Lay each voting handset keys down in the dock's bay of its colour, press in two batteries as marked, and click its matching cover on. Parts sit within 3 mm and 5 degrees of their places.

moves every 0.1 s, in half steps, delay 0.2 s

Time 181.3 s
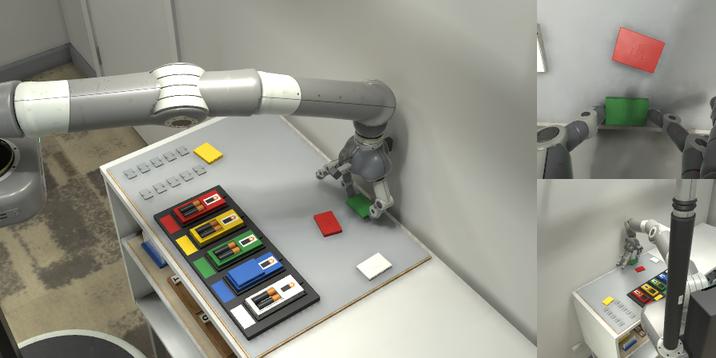C544 R544799545500600500444500583059t500458676i530616664m500540678r470619662e453703517

hold
Rr500497502
R500500500
hold
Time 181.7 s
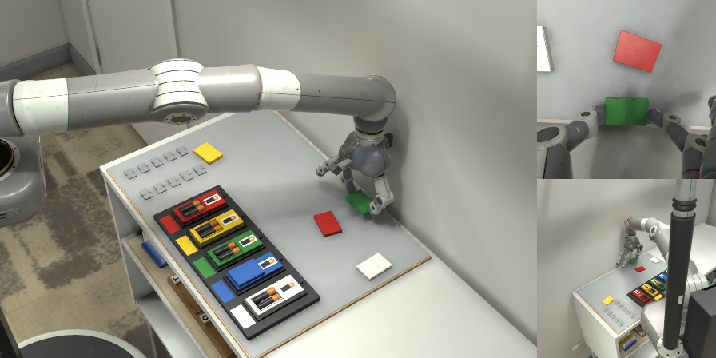C544 R544797545499600500444499583059t500458676i530615664m500540678r470616664e453701517

R498498500
R491486496500504500500e498478478
R480472489500512500500
R462470481500524500500
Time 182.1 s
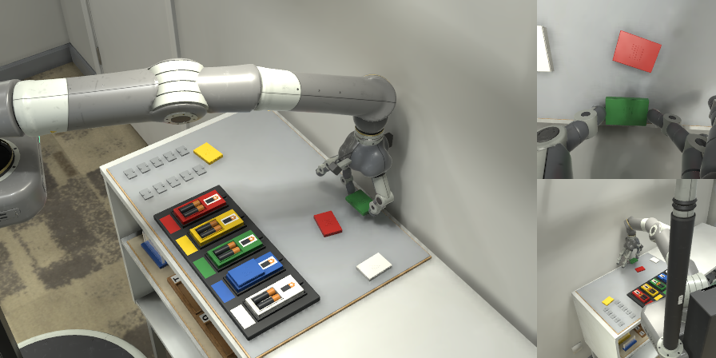C544 R543796545499600500446499584059t500458676i530615665m500540678r470614665e453699515

R446476473500534500500
R437480469500538500500
R424488465502544502500
R414496461502552502500
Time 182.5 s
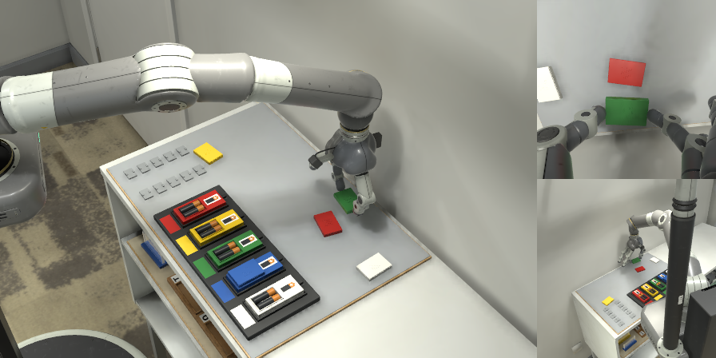C544 R534791540500600500463500593059t500458676i530615665m500540678r470614665e451686507

R407500456500556502500
R400500453500560502500
R398500452500562502500e453430464
R398498452500562502500
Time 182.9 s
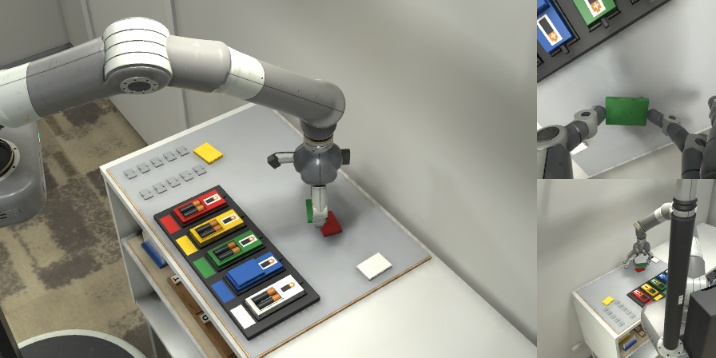C544 R514790531501600501503499600059t500458676i530615665m500540678r470614665e442667496

R398498454500562502500
R398500454500562502500
R396502452501562504500
R398502452501562504500
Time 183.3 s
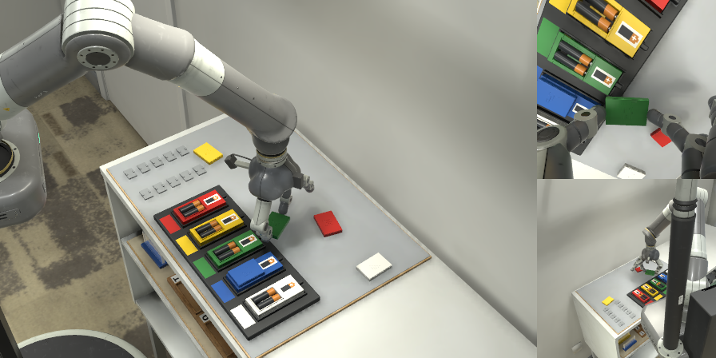C544 R492790521502600500550499587059t500458676i530615665m500540678r470614665e431651490

R420506462500550502500
R447512475500532502500
R471510487500518502500
R489506494
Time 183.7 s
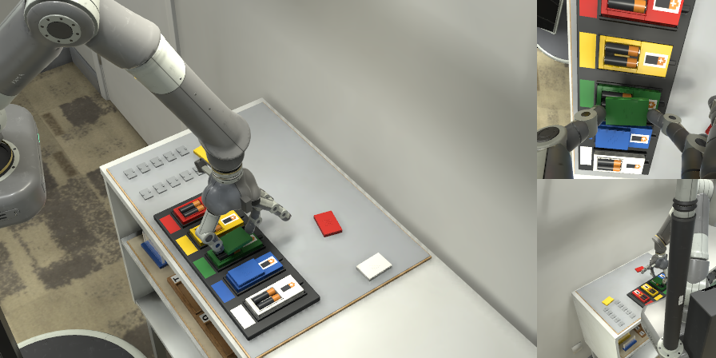C544 R470791511501600501582499557059t500458676i530615665m500540678r470614665e420639490

R496502499498500502500
hold
hold
R502500500500500500500
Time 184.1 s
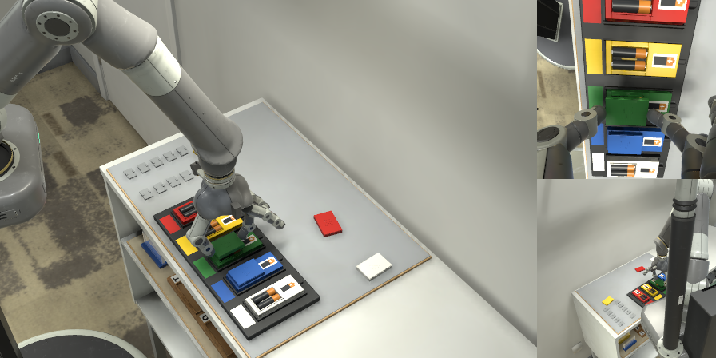C544 R469792511500600500584500555059t500458676i530615665m500540678r470614665e420639491

R500500500
hold
R500502500
R500512500
R500520500
R500516500
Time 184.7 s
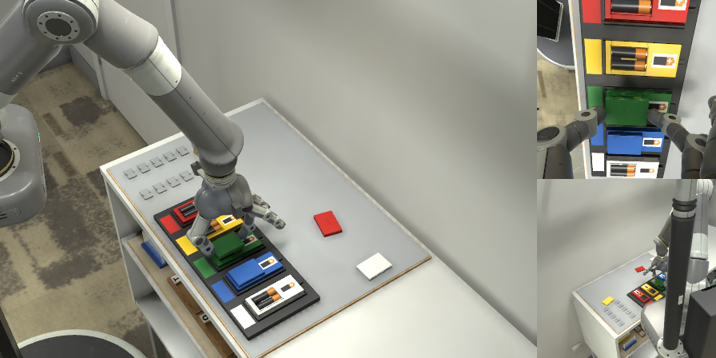C544 R469792511500600500584500555059t500458676i530615665m500540678r470614665e420639491

R500508500t500502500m500498500
Rt500501500m500499500
Rt500498500m500501500
Rt500497500m500503500
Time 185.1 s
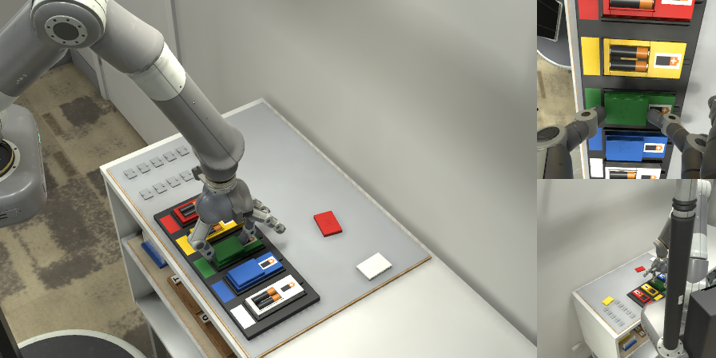C544 R469795511500600500584500555058t500459675i530615665m500540678r470614665e423641491

Rt500495500m500504500
hold
Ri500503498m500502500r500503498
Ri500506495r500507495
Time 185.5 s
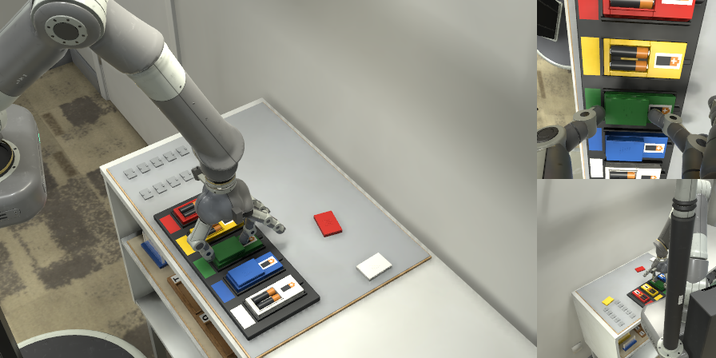C544 R469796511500600500584500555062t500457675i530615665m500542678r470614665e423641491

R500496500i500507494r500508494
R500484500i500506495r500507495
R491476496r500504496
R468482480i500503498r500502498
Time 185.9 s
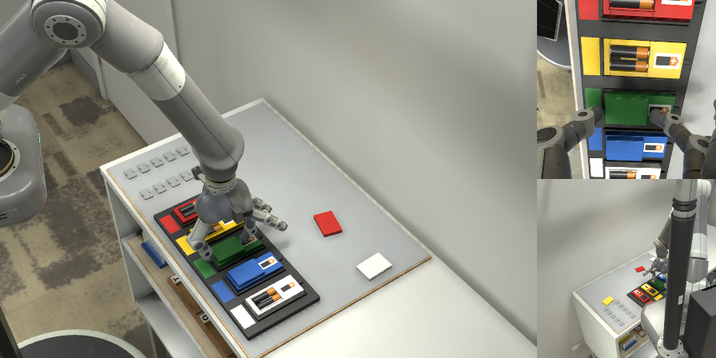C544 R469794511500600500584500555066t500454675i530622659m500544678r470622659e422640491

R451492466r500502498
R456502470
R470510479
R486518490
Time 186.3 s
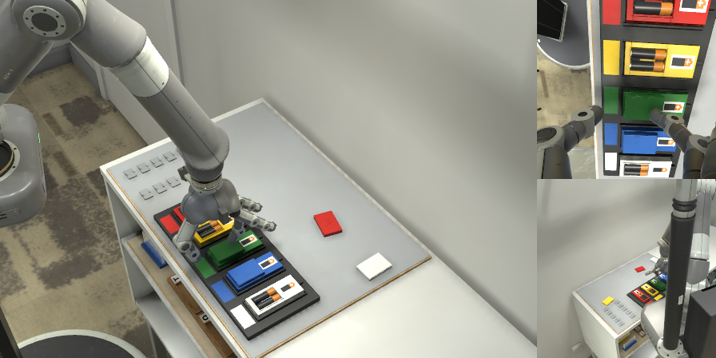C544 R461792506500600500584500555067t500454675i530625657m500544678r470621660e417636490

R495524497
R498524498e518516497
R498526498m500501502r500503497
Rm500502503
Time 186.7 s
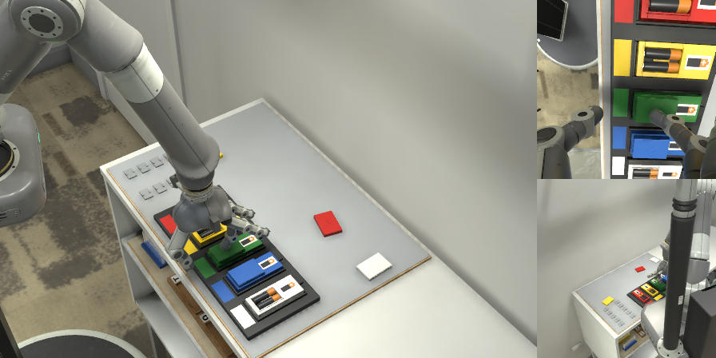C544 R459794504502600501584498555066t500454675i530625657m500543676r470623659e417636489

R495516497m500503504
R495498497m500504505
R498484498
R500482502m500502503
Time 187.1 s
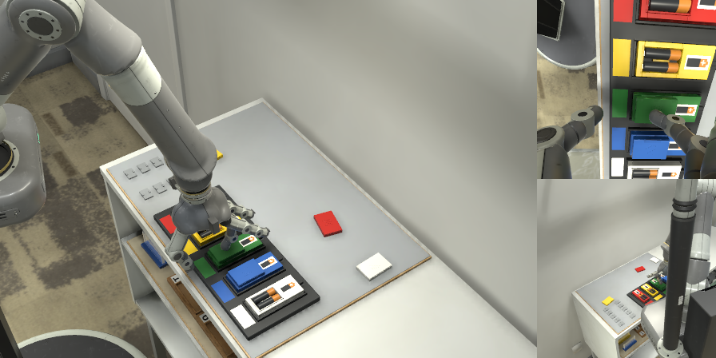C544 R459794504502600502584497555067t500454675i530625657m500545677r470622659e416636487

R500484502m500499500
R500492500m500498499
Rm500498498
hold
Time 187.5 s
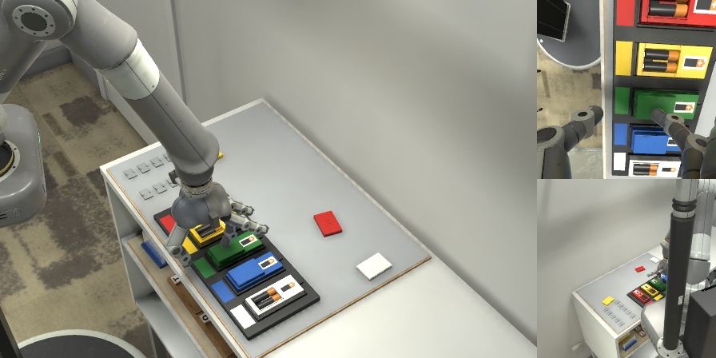C544 R459791504501600500584499555069t500454675i530625657m500546680r470622659e414635488

hold
R500498500
R500496500
R500494500
hold
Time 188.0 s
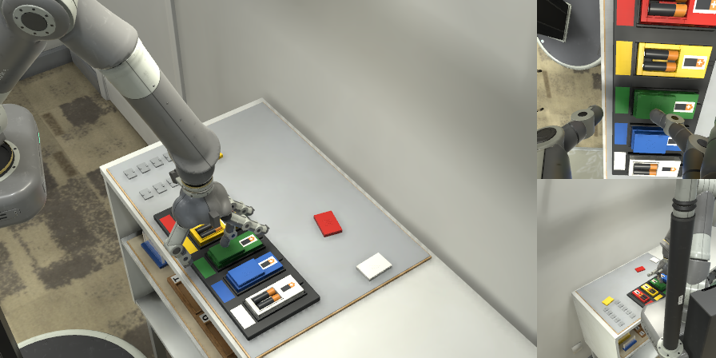C544 R459791504500600500584500555067t500454675i530625657m500544678r470622659e414635488

R500496500
hold
hold
hold
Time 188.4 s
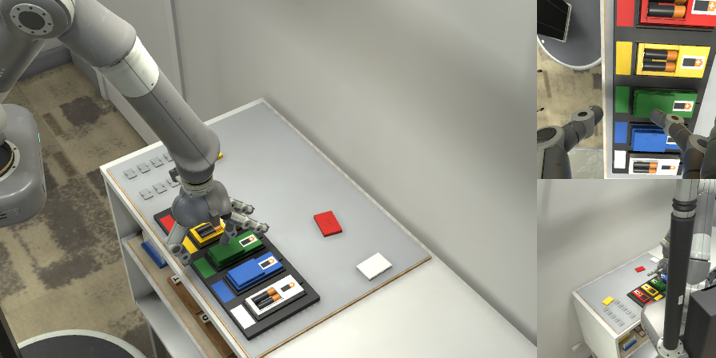C544 R459790504500600500584500555067t500454675i530625657m500545678r470622659e414634488

Rt500497502m500502501
Rt500487504m500513503
Rt500469504m500529503
Rt500460500m500535501
Rt500465497m500534497
Rt500477495
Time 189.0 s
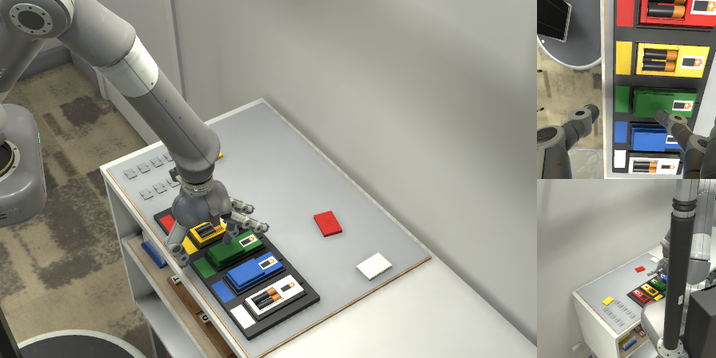C544 R459790504500600500584500555091t500443679i530625657m500557681r470622659e413634488

Rt500491497
Rt500496499
hold
R505500503t500507500m500492500r500502498
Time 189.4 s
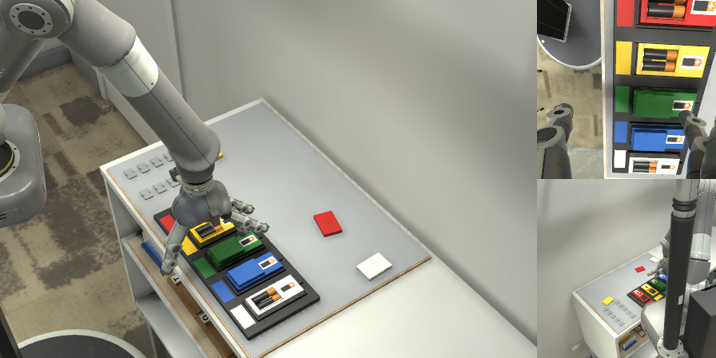C544 R459790504500600500584500555152t500409676i530625657m500590679r470622659e413634488

R514500508500502500500t500512500m500488500
R531500515500504500500
R551500523500506500500t500509499m500490499r500503497
R563500531500506500500t500507499m500490499
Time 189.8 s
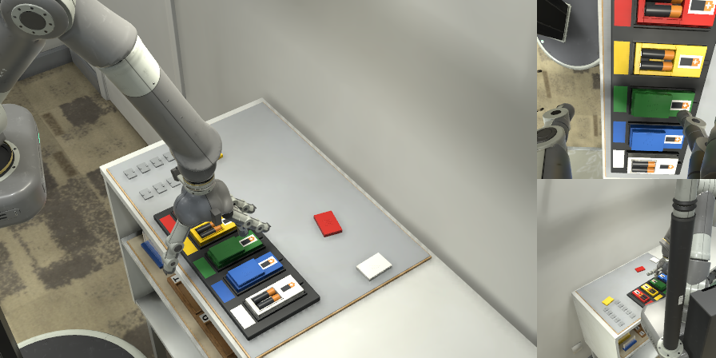C544 R460790505500600500584500554145t500414677i530625657m500583679r470622660e414635488

R565500533500506500500t500507499m500489499
R563500533500506498500t500507500m500488500
R565500531500508498500t500507500m500488500
R565500531502508498500t500507500m500487501
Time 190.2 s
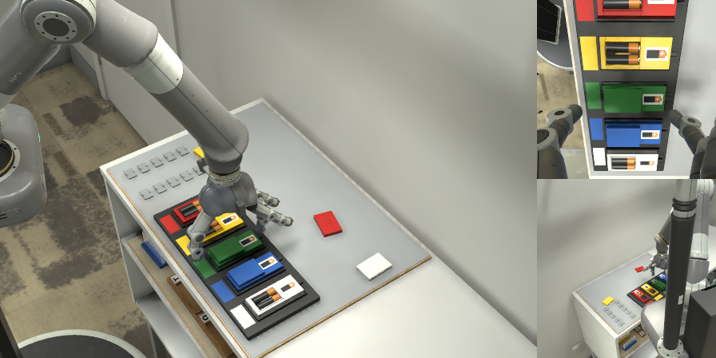C544 R473790511500600500587500550122t500424676i530625657m500570678r470621660e421639491

R565500531502506498500t500508500m500488500
R565500531500506498500t500509500m500488500e530532511
R565500531500506498500t500509500m500488496e531532513
R565500533500506498500t500509499m500488490
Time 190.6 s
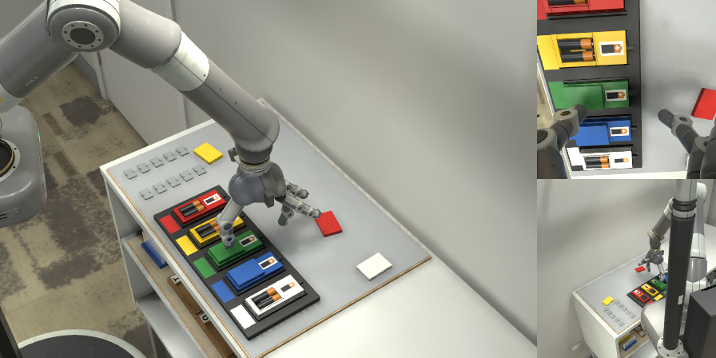C544 R488790518501600501589499545101t500432676i530625657m500555678r470621661e428645494

R565500531500508498500t500509500m500487485
R563500531502508498500t500510500m500494491
R565500531502506498500t500510500m500496493
R562506529500506498500t500511495m500498495
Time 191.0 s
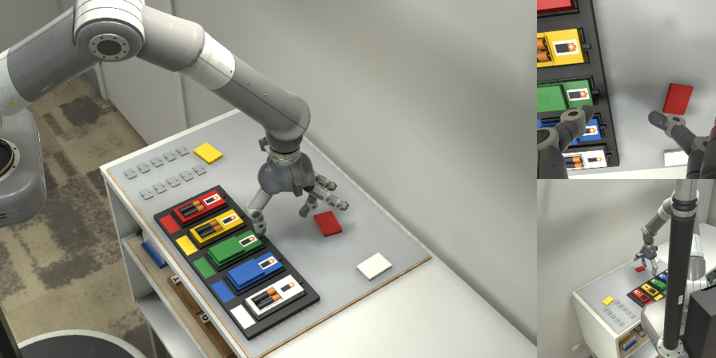C544 R502790525501600500592499540075t500441676i530625657m500539669r470621661e435653498

R558518530500506498500t500512490
R551534525500506498500t500512485
R542550519t500510489m500499499
R531550515502502498500t500505499i500498501m500496498r500502498
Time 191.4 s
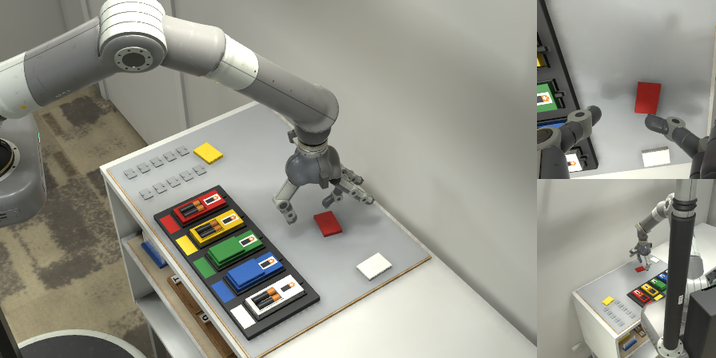C544 R518793532501600500594499535055t500456670i530625657m500534660r470621661e443666505

R518538509502502498500t500499499i500500499m500501500r500504496
R509522504t500500496i500501499
R504510501t500500499i500501500m500499500r500504496
Rt500498500i500501500m500501500r500505496
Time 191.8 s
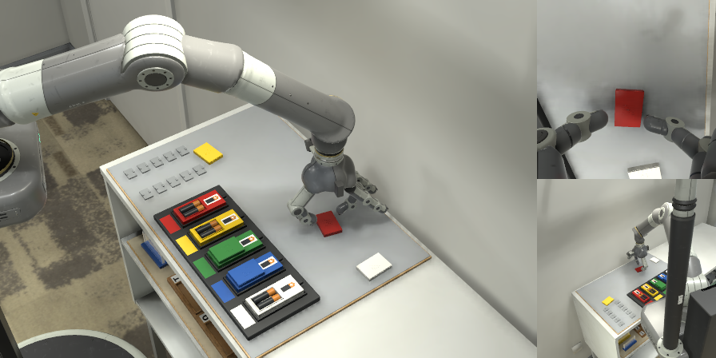C544 R523802535501600501594499533046t500463664i530623658m500532659r470620661e447674507

Rt500500499m500499500
Rt500501497m500501501
Rt500501497r500504496
Rm500501500
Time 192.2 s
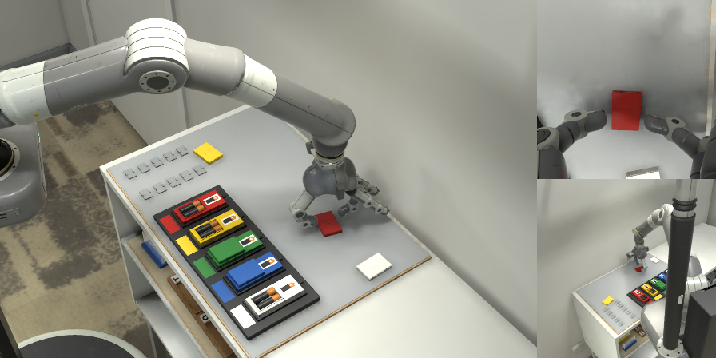C544 R524803535502600501594498533048t500462661i530624657m500533660r470621660e448676508

R500508500
R500524500r500504496
R500528500r500503497
R502518500
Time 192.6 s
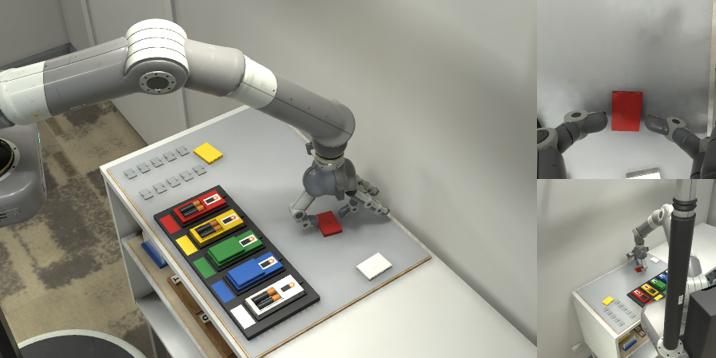C544 R524805535502600501594498533048t500463658i530625657m500534660r470621660e448677508

R500508500t500504500m500495500
hold
Rt500504500
R500502502t500504500m500495500
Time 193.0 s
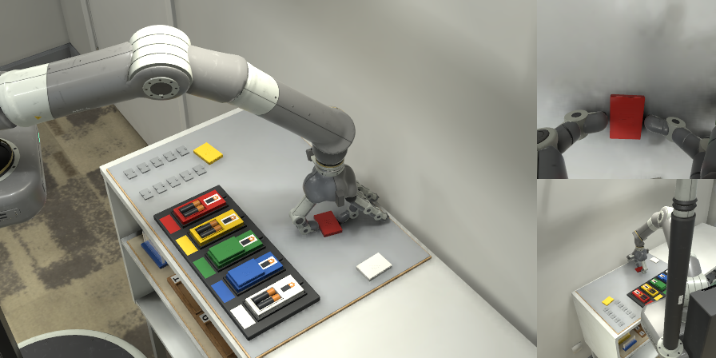C544 R524808535502600501594498533045t500464658i530624657m500532660r470621661e449679508

Rt500502500m500499500
Rt500502499i500498501m500498499r500502498
R500496500i500497503r500501499
R500486500i500496504r500500499
R500476500i500494505r500501499
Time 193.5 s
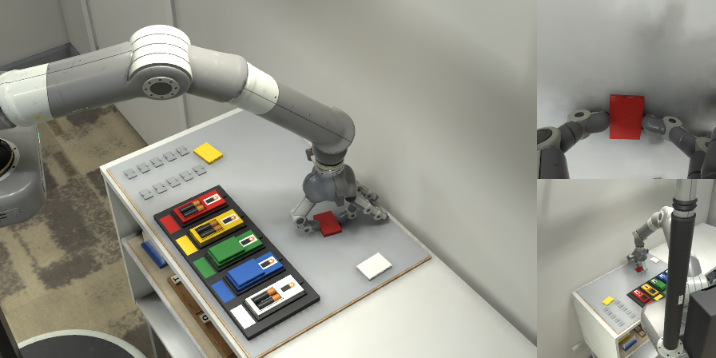C544 R524808535502600501594498533040t500467658i530623658m500530660r470620661e449679508

R500472500i500497502r500501499
R500476500
R500486500
R500494500
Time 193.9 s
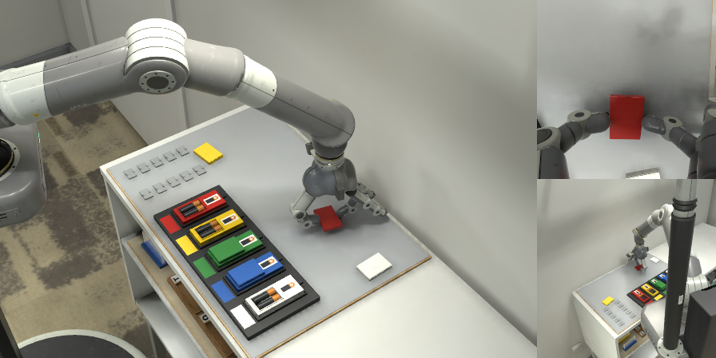C544 R524803535502600501594498533039t500467658i530615665m500530660r470616664e448676508

Re501502494
hold
hold
hold
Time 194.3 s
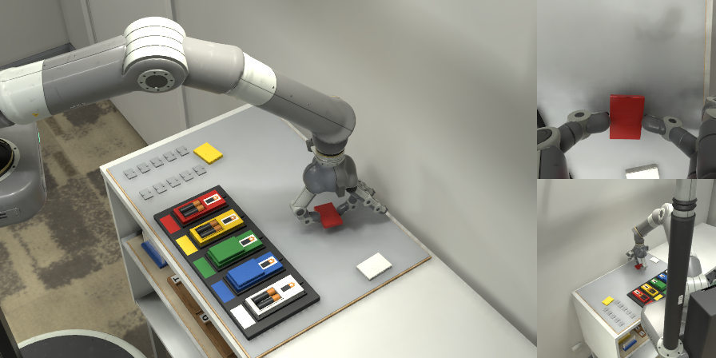C544 R524802535502600501594498533039t500467658i530614666m500530660r470616664e447675507

R490484500500506500500
R474468501500514500500
R438460505500530500500
R402464510500548500500
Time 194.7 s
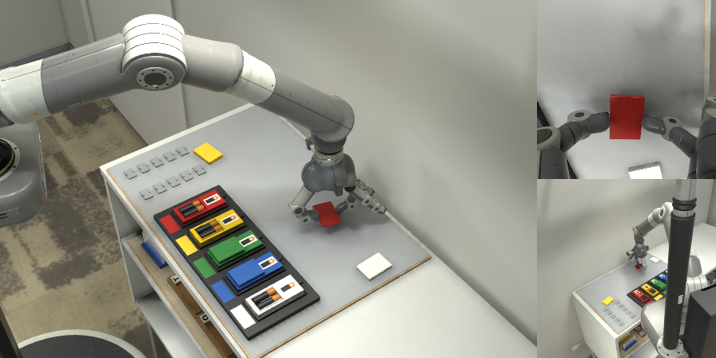C544 R523799535502600501596498529039t500467658i530614666m500530660r470616664e447673507

R382478512498558500500
R376494511498560502500
R376500511500560502500
R376500511500562502500
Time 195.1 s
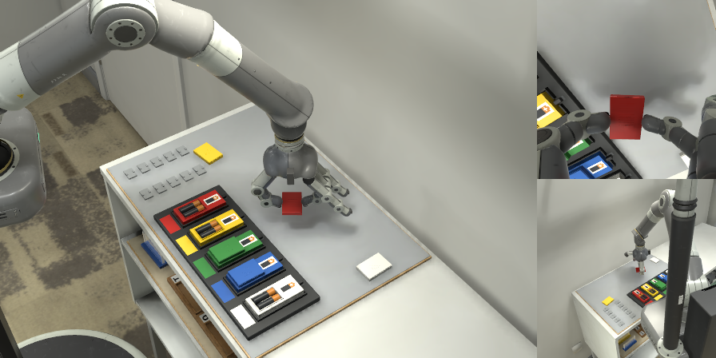C544 R501793537503600500600497492039t500467658i530614666m500530660r470616664e437655510

R374500511500562502500
R374500513500562502500e448454538
R376502511500562502500e450460538
R382506510500558502500
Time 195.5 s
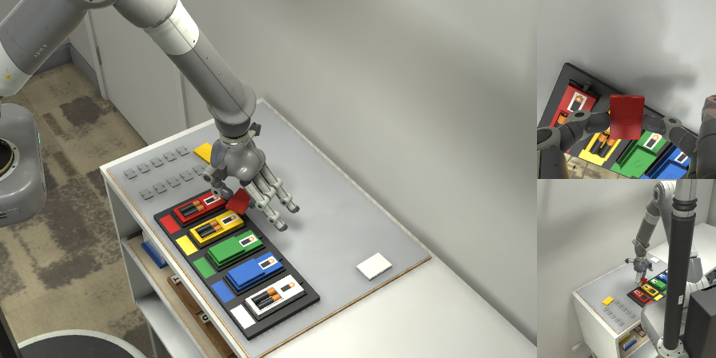C544 R473793540502600499585497447039t500467658i530614666m500530660r470616664e425641519

R412512508500544502500
R446518506498526502500
R476514502498512502500
R492508501500504502500
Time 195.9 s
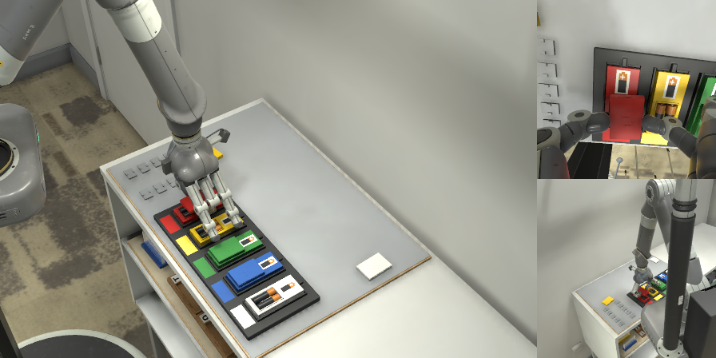C544 R450795542502600499558498419039t500467658i530614666m500530660r470616664e416634528

R496502501
hold
hold
R500510500
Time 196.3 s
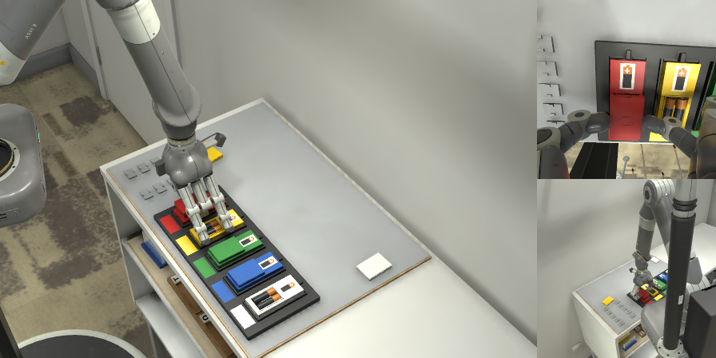C544 R448797542501600498555498416039t500467658i530614666m500530660r470616664e416635530

R500518500
R500518500
R500510500t500501500i500505496r500503498
R500504500t500501500i500502499m500499500r500501499
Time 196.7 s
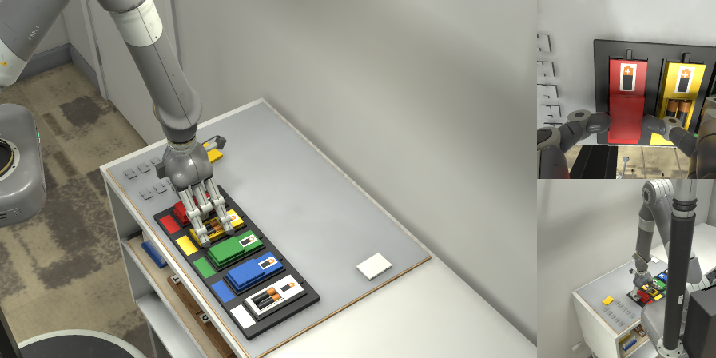C544 R448799542500600498555498417039t500467658i530614666m500530660r470616664e418636531

Rt500499500i500501500m500501500r500501500
Rt500498500m500502500
Rt500496500i500499501m500504500
hold
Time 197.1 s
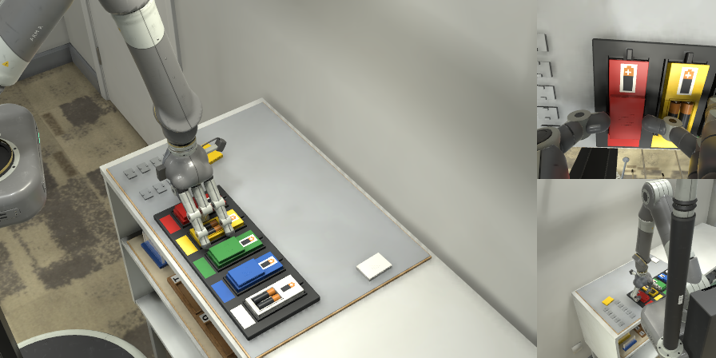C544 R448800542501600498555498417041t500467658i530615665m500531660r470617664e419637531

Ri500502498r500503498
Ri500507495r500506495
R500494500t500498503i500509493m500505506r500506495
R500464500t500494512i500508493m500508516r500503497
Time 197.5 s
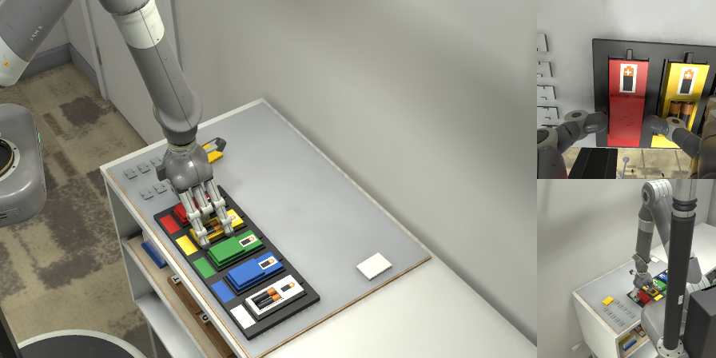C544 R448800542501600498555498417047t500464658i530615665m500534660r470617664e419637531

R497438505t500488517i500505495m500508514r500504497
R480450524507500505500i500503497m500507510r500505495
R468480547514500510500m500506505
R474500547514502510500m500504503r500503497
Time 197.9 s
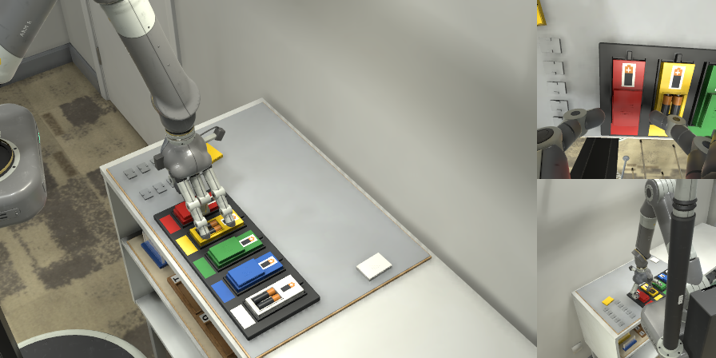C544 R446791545500600501555501417067t500453673i530623658m500544675r470622660e411631527

R480508536512500508500
R485516519507500505500
R495524505
R500524502t500499500
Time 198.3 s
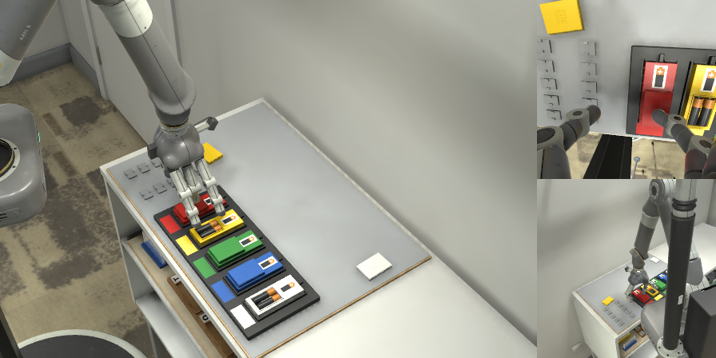C544 R441792553495600508555510417074t500450676i530624657m500548678r470625657e414632525

R498524502t500499500
R498524502m500502502
R498518502m500503503
R499502504m500504504
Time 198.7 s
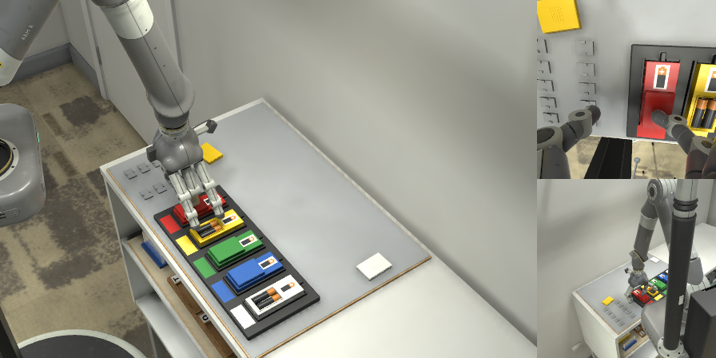C544 R441793552496600507554508416073t500450676i530624657m500546675r470625657e415633527

R499484504m500504505
R500480500
R500484498m500500501
R500492500m500498499
